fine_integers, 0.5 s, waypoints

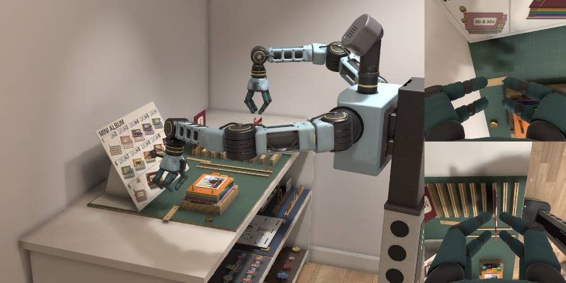R 561 -275 1039, 0 0 -100, -99 -15 0, 12, tips 19 -14 131, 19 14 131, -19 15 131, -19 -15 131. L 601 320 893, 9 13 -99, 0 -99 -13, 21, tips 19 19 109, 19 -18 108, -19 -18 108, -19 18 109. Base. Camera -418 1805 1669, 47 -82 -32, -87 -50 0
56141,-27467,103907,-23851,20441,45,1227,1859,-1423,13072,1857,1424,13085,-1857,1471,13110,-1857,-1466,13097,60149,32032,89281,-30034,144,-1418,2080,1854,1888,10862,1857,-1812,10820,-1857,-1786,10802,-1857,1809,10853,0,0,0

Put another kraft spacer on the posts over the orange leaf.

56168,-27430,103899,-23849,20438,44,1211,1859,-1427,13069,1857,1433,13081,-1857,1481,13106,-1857,-1476,13092,59174,34440,89789,-29789,6493,-989,2100,1854,1904,10929,1857,-1873,10858,-1857,-1874,10902,-1857,1912,10891,1,3,-3
